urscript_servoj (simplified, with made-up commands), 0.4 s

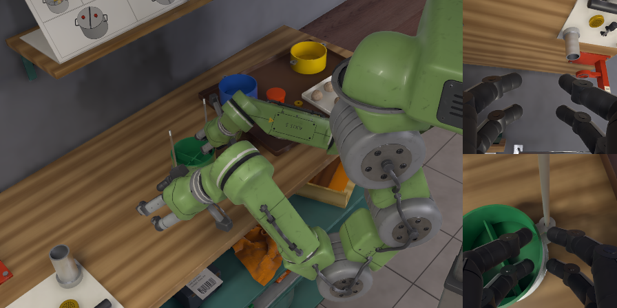R joints -29 -3 38 74 121 99 -68, 593 -55 68, 58 -23 -78, -43 -90 -6, 13, tips 18 -14 147, 18 15 147, -18 14 147, -18 -14 147. L joints 39 -21 41 135 154 142 18, 421 322 276, 75 1 -67, -2 100 0, 35, tips 18 26 147, 18 -26 146, -18 -26 146, -18 26 146. Torso joints 740. Base. Camera -103 784 997, 45 -59 -67, -83 -56 -6
right: servoj([-0.4990, -0.0534, 0.6564, 1.2910, 2.1052, 1.7288, -1.1822])
right: rq_move(228)
right: set_thumb([0.018, -0.014, 0.147])
right: set_index([0.018, 0.015, 0.147])
right: set_middle([-0.018, 0.014, 0.147])
right: set_ring([-0.018, -0.014, 0.147])
left: servoj([0.6720, -0.3749, 0.7106, 2.3549, 2.6819, 2.4750, 0.3203])
left: rq_move(183)
left: set_thumb([0.018, 0.026, 0.147])
left: set_index([0.018, -0.026, 0.146])
left: set_middle([-0.018, -0.026, 0.146])
left: set_ring([-0.018, 0.026, 0.146])
set_torso([0.740])
set_base([0.000, 0.000, 0.0000])

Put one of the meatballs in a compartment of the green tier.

right: servoj([-0.4993, -0.0557, 0.7100, 1.3051, 2.0723, 1.8090, -1.2495])
right: rq_move(227)
left: rq_move(182)
left: set_index([0.018, -0.026, 0.147])
left: set_middle([-0.018, -0.026, 0.147])
left: set_ring([-0.018, 0.026, 0.147])
